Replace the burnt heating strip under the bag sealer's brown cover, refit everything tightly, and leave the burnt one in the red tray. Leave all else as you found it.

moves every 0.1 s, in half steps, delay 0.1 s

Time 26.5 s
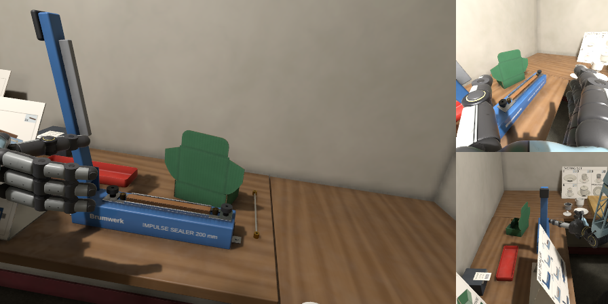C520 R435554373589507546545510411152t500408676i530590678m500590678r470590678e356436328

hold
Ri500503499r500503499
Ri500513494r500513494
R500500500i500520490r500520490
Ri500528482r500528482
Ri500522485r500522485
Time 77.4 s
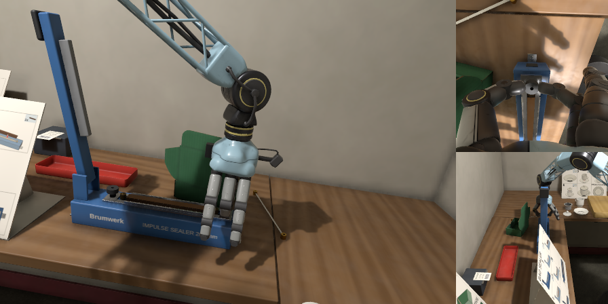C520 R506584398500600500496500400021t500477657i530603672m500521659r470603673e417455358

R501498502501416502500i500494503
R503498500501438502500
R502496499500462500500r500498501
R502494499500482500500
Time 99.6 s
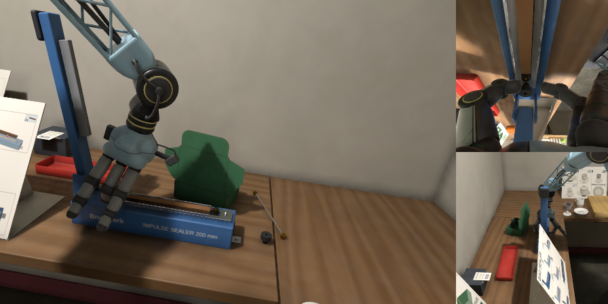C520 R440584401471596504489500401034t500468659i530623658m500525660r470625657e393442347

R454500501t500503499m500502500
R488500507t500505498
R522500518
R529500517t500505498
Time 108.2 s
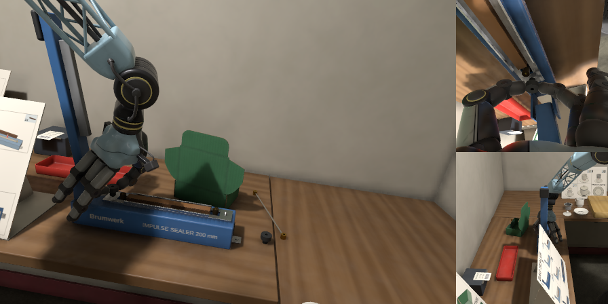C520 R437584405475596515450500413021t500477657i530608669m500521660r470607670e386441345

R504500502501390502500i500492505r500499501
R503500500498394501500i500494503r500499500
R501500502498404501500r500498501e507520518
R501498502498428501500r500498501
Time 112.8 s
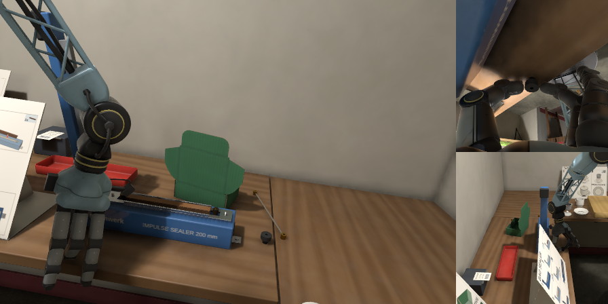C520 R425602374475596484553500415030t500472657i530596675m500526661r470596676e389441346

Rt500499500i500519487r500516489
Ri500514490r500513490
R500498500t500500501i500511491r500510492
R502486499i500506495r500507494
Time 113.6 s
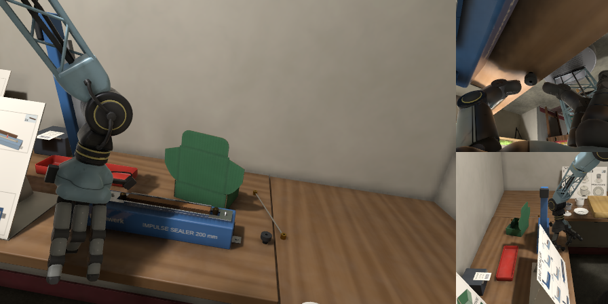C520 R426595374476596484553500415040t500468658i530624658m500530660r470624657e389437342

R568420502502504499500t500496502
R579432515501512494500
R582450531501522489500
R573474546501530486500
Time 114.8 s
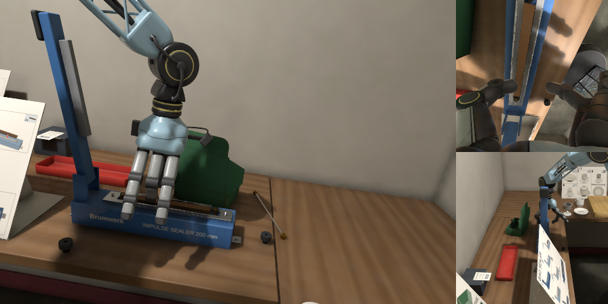C520 R467576396494600498502498400051t500462660i530624657m500536663r470624657e391442347

R523536522502514493500
R512542511502508496500
R505534503
R502520499
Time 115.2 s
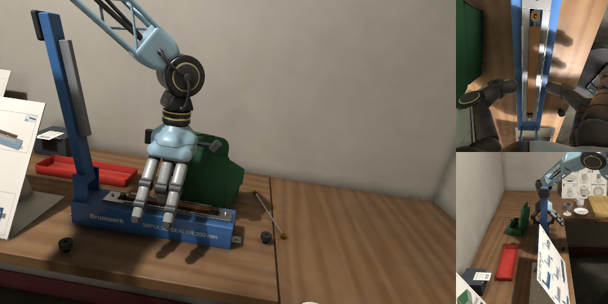C520 R472583401499600499490499401051t500462660i530624657m500536663r470624657e392449353

hold
hold
hold
hold
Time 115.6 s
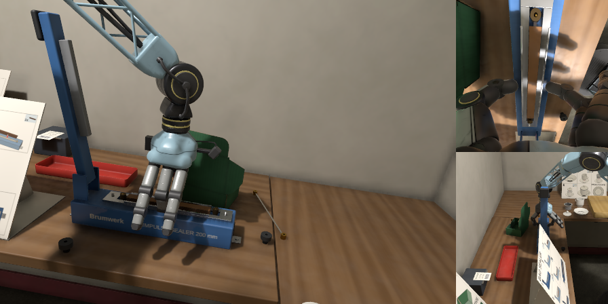C520 R473585401500600500490500401051t500462660i530624657m500536663r470624657e392450354

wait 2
R500502500
R498504501
R497508500
R499508498
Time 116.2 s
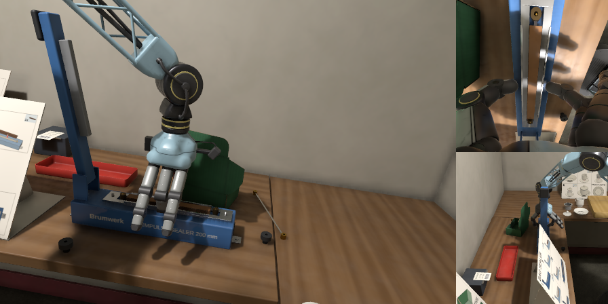C520 R472586402500600500490500401051t500462660i530624657m500536663r470624657e392450354

R502508499
R500508500
R500508500
R500508500
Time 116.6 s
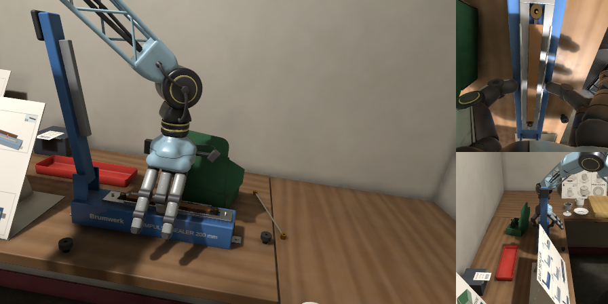C520 R472588401500600500490500401051t500462660i530624657m500536663r470624657e392451355

R502508499
R500508500
R500500500
hold
hold
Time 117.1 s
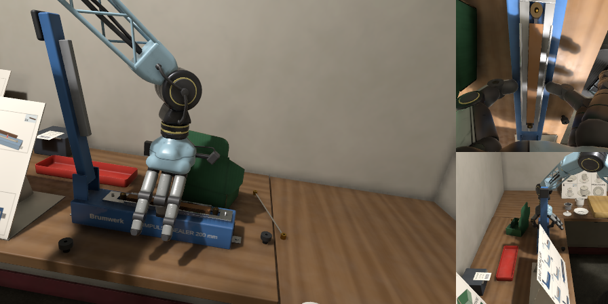C520 R472588401500600500490500401051t500462660i530624657m500536662r470624657e392451355

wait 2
Rm500501500
R499498498t500501499m500500499
R499496498502502499500
R497494500t500503498m500497498
R497494500t500503499i500499501m500495499r500499501
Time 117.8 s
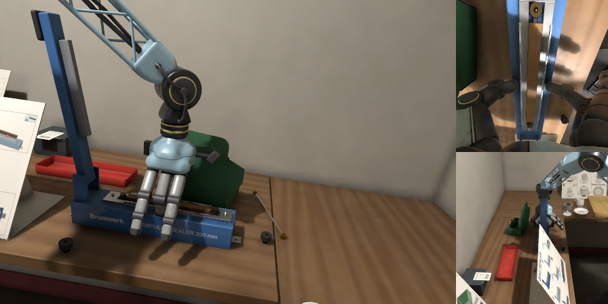C520 R472588401500600500489500401050t500462660i530624657m500536662r470624657e392451355

Rt500500499i500501500m500499499r500501500
R500498500t500499501m500499500
Rt500504498i500495504m500494497r500495504
Rt500501500i500499500m500496500r500499500
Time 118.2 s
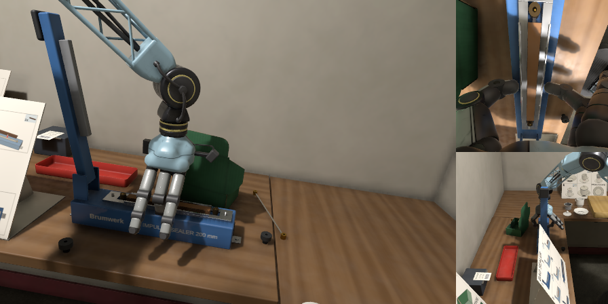C520 R472587401500600501489501401046t500464659i530625656m500533660r470625656e392450354

Rt500505499m500494500
Rt500506500m500501501
Rt500506500i500502499r500502499
Rt500501500m500498500
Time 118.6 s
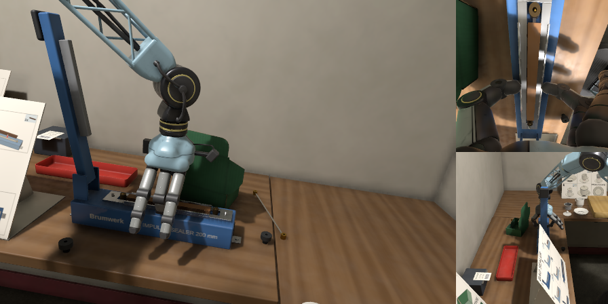C520 R472587401500600501489501401038t500468658i530624657m500529660r470624657e392450354

Rt500501499i500498502m500492498r500498502
Ri500493506r500493506
Ri500493506r500493506
Rt500503499i500493505m500495498r500493505
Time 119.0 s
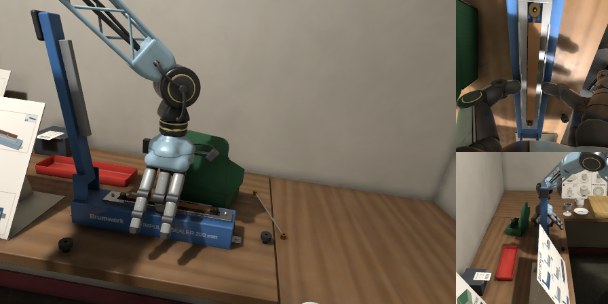C520 R472587401500600501489501401036t500468658i530621660m500527660r470621660e392450354

Ri500495504r500495504
Ri500496503r500496503
R500498500
R500494500
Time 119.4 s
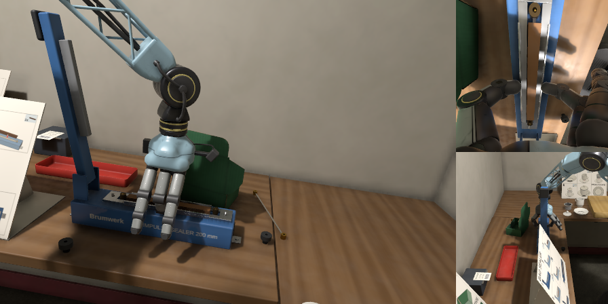C520 R472587401500600501489501401036t500468658i530615665m500527659r470615665e392450354

R500490500
R500488500t500504498i500498502m500494498r500498501
R500486500t500505498i500496502m500493498r500496502
R502486499i500496503m500492498r500496503
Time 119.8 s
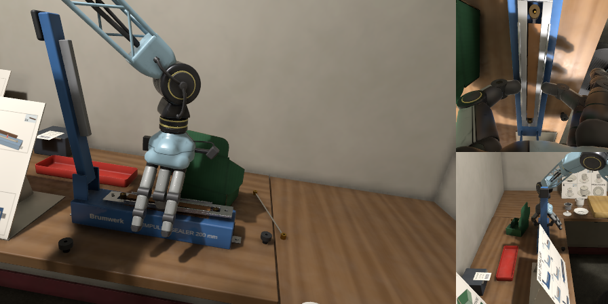C520 R472585401500600501489501401036t500468658i530614666m500527660r470613666e391449353

R502486499t500506498i500497502m500491497r500496503
R500488500i500496503m500490496r500496503
R500492500t500508497m500489495r500495503
Ri500496502m500488495r500495503
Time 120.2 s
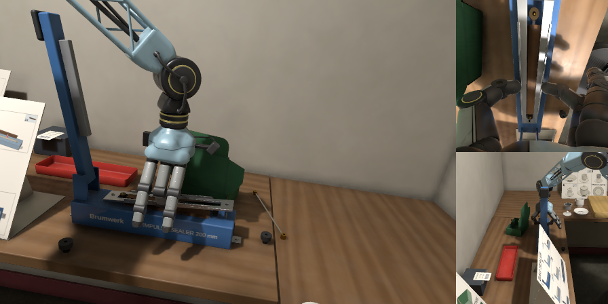C520 R472583401500600501489501401036t500468658i530609669m500527660r470608669e391448352

Ri500497502m500487495r500495503
Rt500509496i500496502m500486494r500495503
Ri500495503r500495503
Rt500510496m500485493r500495502
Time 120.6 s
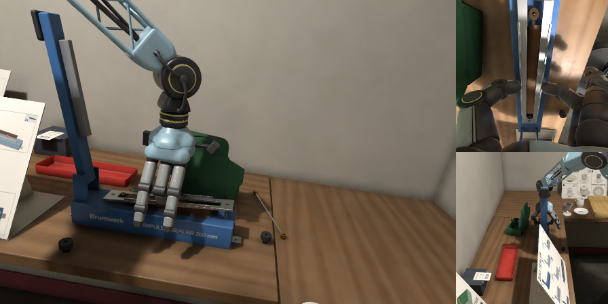C520 R472582401500600501489501401035t500468658i530605672m500527660r470603673e391448352

Ri500495502m500484493r500496502
Ri500496502r500496502
Ri500496502r500497502
R500494500i500496502r500497501
R500490500
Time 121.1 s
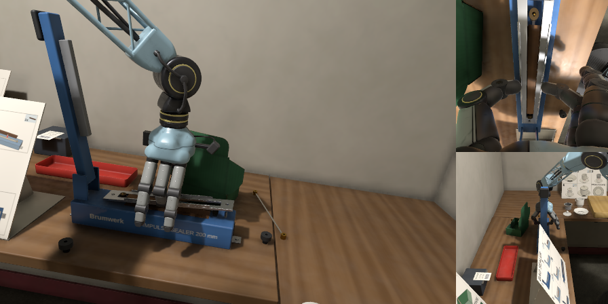C520 R472582401500600501489501401035t500469658i530599675m500527660r470597675e391448352

R500486500
R500486500
R500486500
R500486500
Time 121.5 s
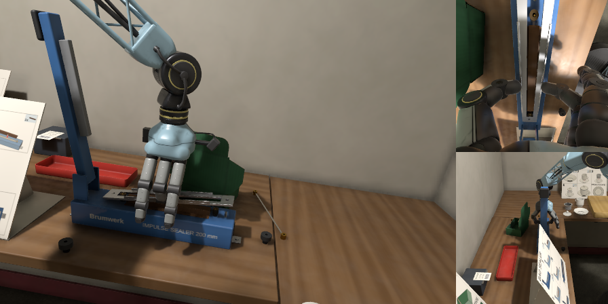C520 R472580401501600501489501401035t500469658i530596676m500527660r470595676e390446351

hold
hold
hold
hold
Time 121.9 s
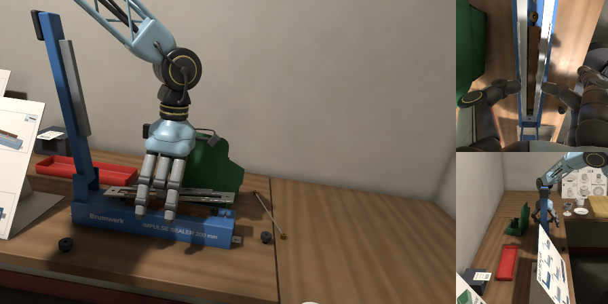C520 R472579401500600501489501401035t500468658i530596676m500527660r470595676e390446350

hold
R500488500
R503478497
R515476490498500501500
R532484482497500503500
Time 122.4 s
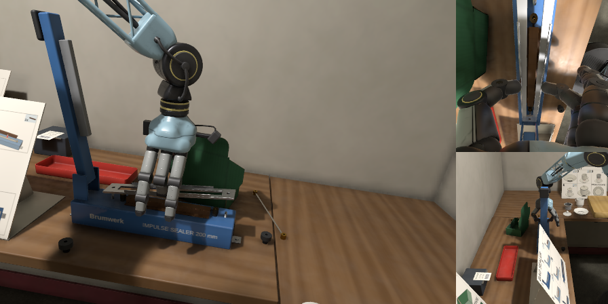C520 R472576401500600501489501401035t500468658i530596676m500527660r470595676e390445349

R554492469495500507500
R573496456495500507500
R588500450493500508500e569514516
R592500446495500509500e575518516
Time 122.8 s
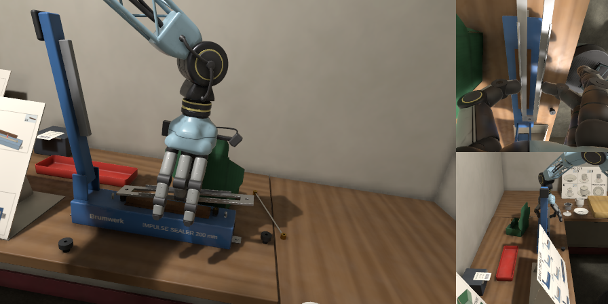C520 R484574394497600497489497401035t500468658i530596676m500527660r470595676e398444350

R596500443495500509500
R596498443493500508500
R594502445493502508500
R589510451493502508500
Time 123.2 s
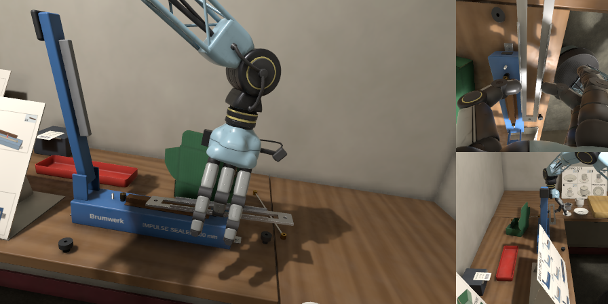C520 R504574382490599492489491401035t500468658i530596676m500527660r470595676e415448353

R575524460495500507500
R556536470
R539546481498500501500
R530552489
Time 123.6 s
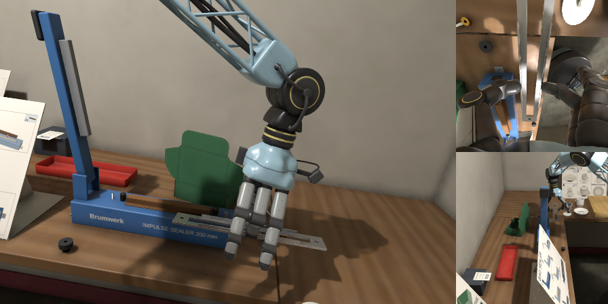C520 R518580374486598489490488401035t500468659i530596676m500527660r470595676e430455355

R522560495
R516560497e524540520
R513556497e519538518
R513548497
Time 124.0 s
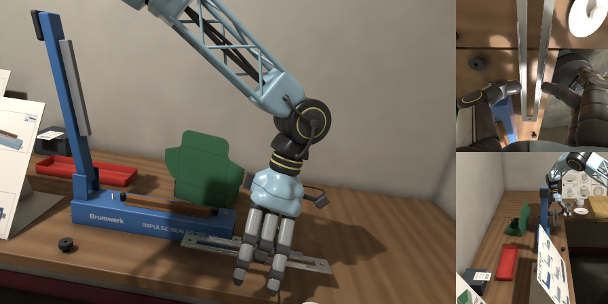C520 R523592373486598489490487401035t500468659i530596676m500527660r470595676e437463358

R509536498
R504522499
R500516500
R500512500
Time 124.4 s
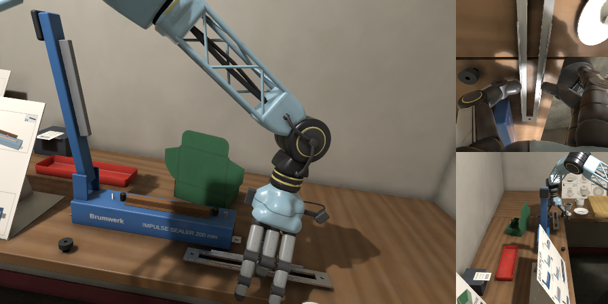C520 R524600373486598489490487401035t500468659i530596676m500527660r470595676e440468360

R500508500
hold
hold
Rt500508496i500499500m500488495r500499500
Rt500503499m500496499r500499500
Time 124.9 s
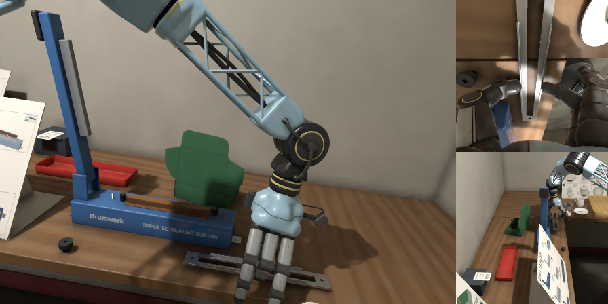C520 R524601373486598489489488401035t500468658i530596676m500527660r470595676e441469361

Rt500499500i500501500m500501500r500501500
Ri500501500r500501500
Rt500498500
Rt500497500i500509495m500504500r500509495
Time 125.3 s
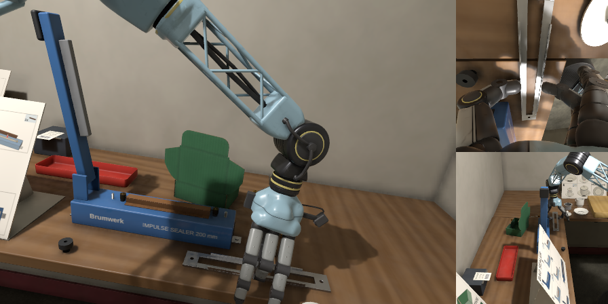C520 R524601373486598489490488401036t500468658i530596676m500527660r470596676e441469361

Rt500494500i500517490m500507500r500519490
Rt500495501i500520487m500507501r500520488
Ri500516489m500505501r500517488
Ri500512491r500510491
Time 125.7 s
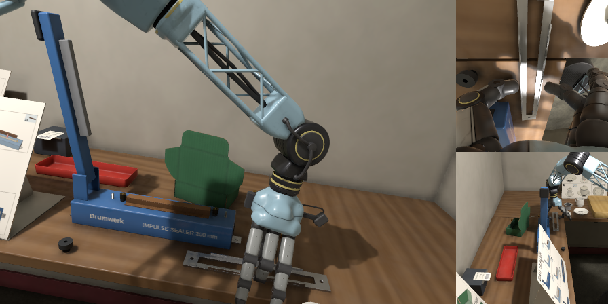C520 R524601373486598489489488401047t500463659i530613666m500534661r470615666e441469361

R500498500i500508494r500512490
R500484500i500506495
R500466500502500499500t500502499i500504497m500499499r500507494
R499440498507500492500t500506499m500495499
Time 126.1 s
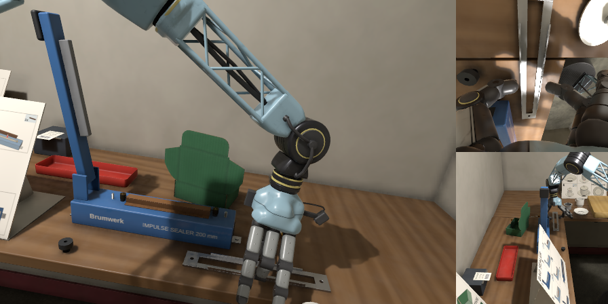C520 R524599373486598489489488401050t500462659i530623658m500535661r470624658e440468360

R493422501511498486500t500509499m500492499
R473412511513498481500t500499500m500501500
R452420523512500483500t500504498i500498502m500494498r500499501e411426469
R426450542507500487500t500503499i500499500m500498499r500500499
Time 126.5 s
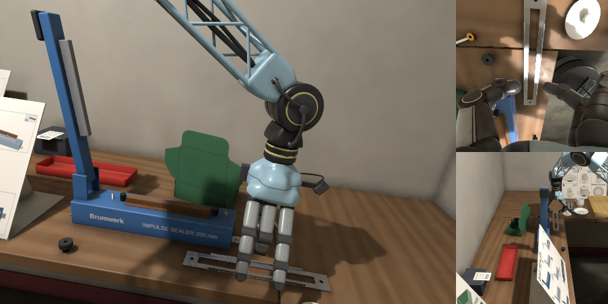C520 R521583374496600498489497401041t500467658i530625657m500531661r470625657e432455354

R409480553t500506500m500495500
R403498558i500501499m500496500r500501499
R401502559t500501499i500503497m500497499
R400502558t500504498i500501499m500492497r500501499
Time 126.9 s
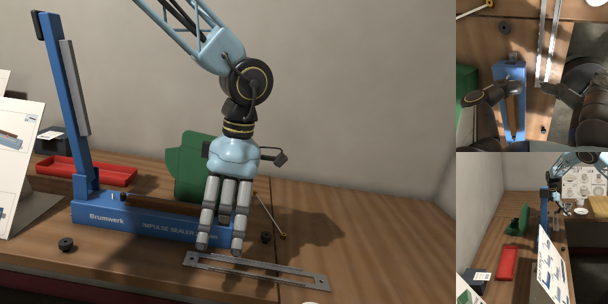C520 R503579385501600500489500401031t500472658i530621661m500526660r470621660e413447352

R403500558t500501500i500504497m500499500r500503497e430502503
R412500553t500501500m500498500e434504502
R420500547t500504499i500501499m500494498r500500499
R440500533t500500501i500502498m500502501r500505496
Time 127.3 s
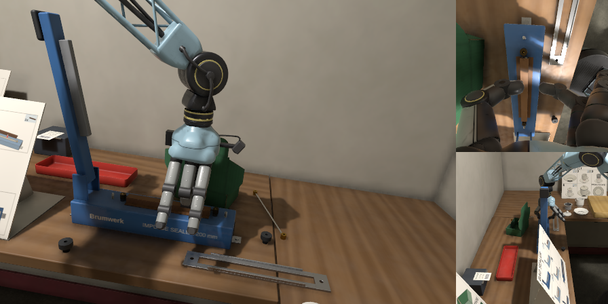C520 R483579397501600499489500401026t500473657i530623658m500523659r470620661e399447352

R459500523
R482500512t500498501i500502498r500508493
Rr500505496
R500500500
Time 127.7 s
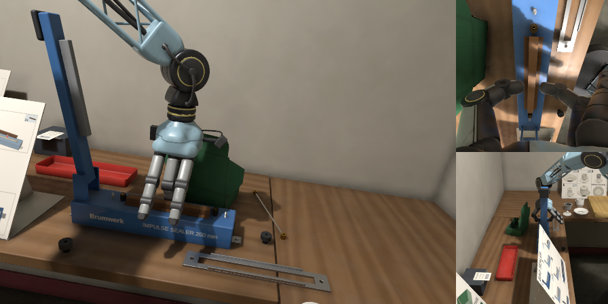C520 R476579401501600499489500401027t500474658i530624657m500524660r470624658e392447352

hold
hold
hold
R492510499
R483520501
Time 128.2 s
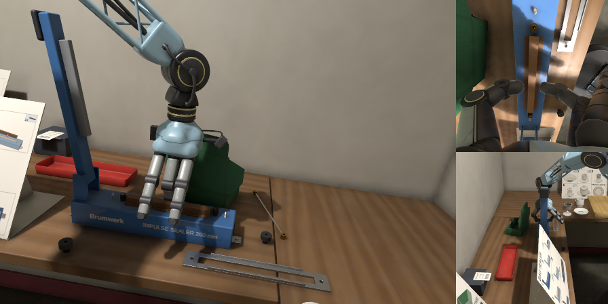C520 R476579401500600500489500401028t500473658i530624657m500524660r470625656e393447352

R478526502
R483524501
R492522499
R497520500
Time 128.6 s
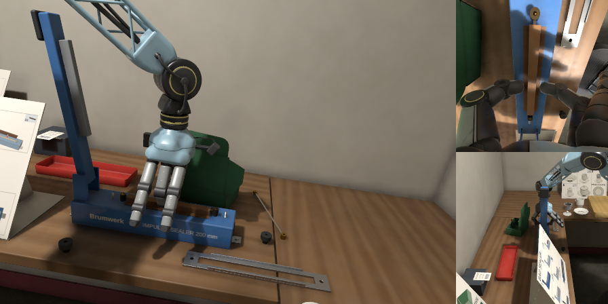C520 R472584401500600500489500401028t500473658i530624657m500524660r470625656e391449353

R500520500
R499518498
R499512498
hold
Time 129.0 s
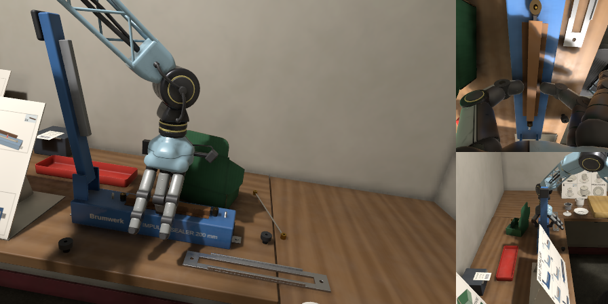C520 R471588401500600500489500401028t500473658i530624657m500524660r470625656e392450354

hold
Rt500503500m500499500
Rt500506500m500495500
Rt500510500m500492500
Rt500510500m500490500
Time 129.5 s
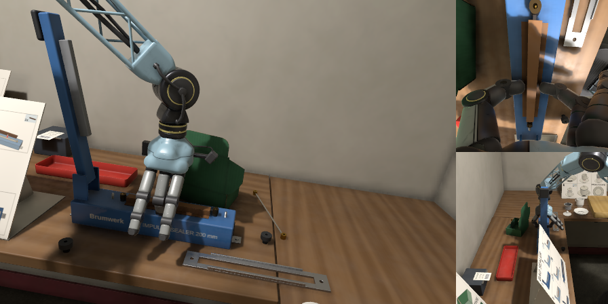C520 R471588401500600500489500401022t500476658i530624657m500522660r470625656e392451355

Rt500501499i500499501m500498499r500498502
Rt500501498i500494505m500496497r500495505
Rt500503496i500493506m500493495r500493506
Ri500492506r500492507
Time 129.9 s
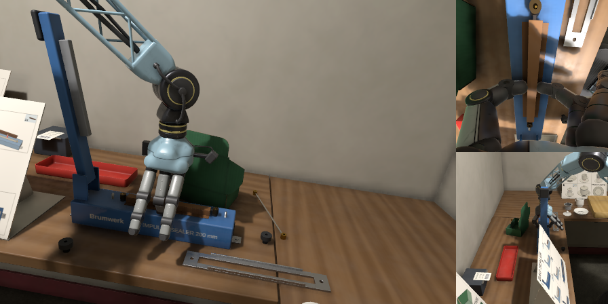C520 R471588401500600500489500401015t500480658i530622659m500518659r470622659e392451355

Rt500505498i500492506m500492497r500492506
Ri500492506r500492506
Ri500492505r500492506
Rt500505498i500492505m500492497r500492505
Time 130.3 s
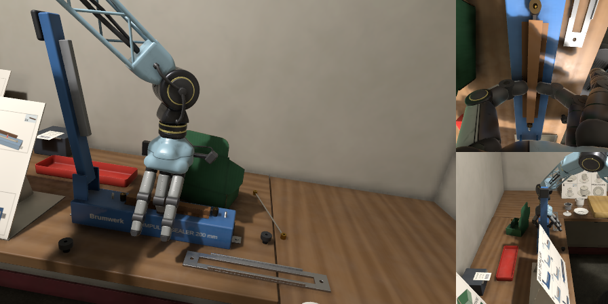C520 R471588401500600500489500401013t500481657i530612667m500517659r470613667e392451355

Ri500492505r500493504
R500498500i500492505r500497502
R500488500i500492505r500495503
R500478500i500492504m500491496r500495503
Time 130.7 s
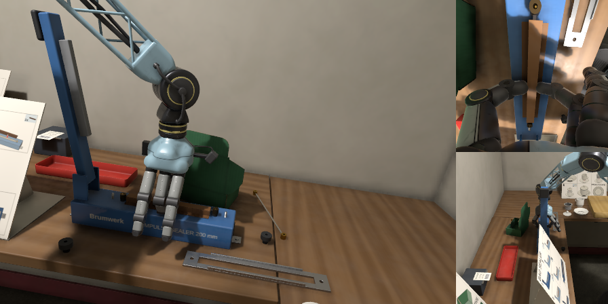C520 R471588401500600500489500401013t500481657i530603673m500517659r470606671e392451355

R500472500r500497502
R499472498r500498501
R494476487i500497501
R488482469r500500499
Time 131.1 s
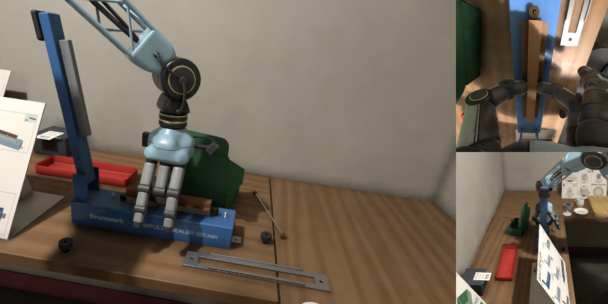C520 R471583401500600500489500401013t500481657i530596676m500517659r470602674e391448352

R478488448r500499500e480472472
R471494429r500498501
R461498413r500495502
R463500407
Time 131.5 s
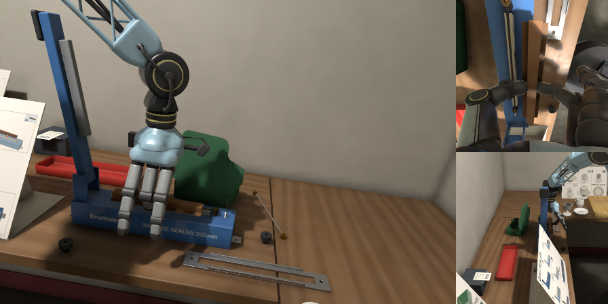C520 R466581389500600500489500401013t500481657i530594676m500517659r470600674e387442346

R465508412
R468518426r500498501
R477534449
R486548470
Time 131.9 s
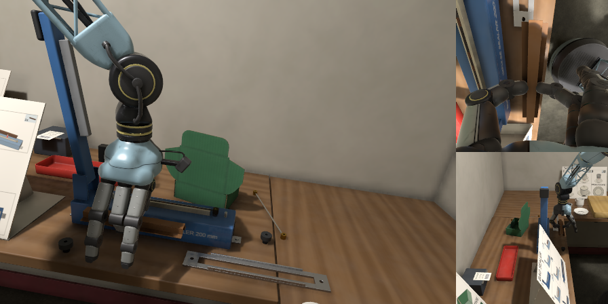C520 R459583372500600500489500401013t500481657i530594676m500517659r470596676e386433337

R496558488
R499558496e514534540
R502554499
R500546500
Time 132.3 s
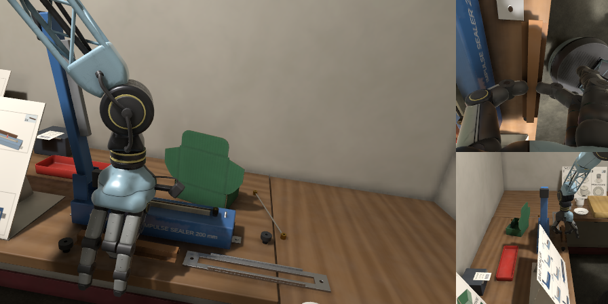C520 R458595369500600499489500401013t500481657i530594676m500517659r470595676e388437342

R500532500
R499520498
R500514500
R500514500
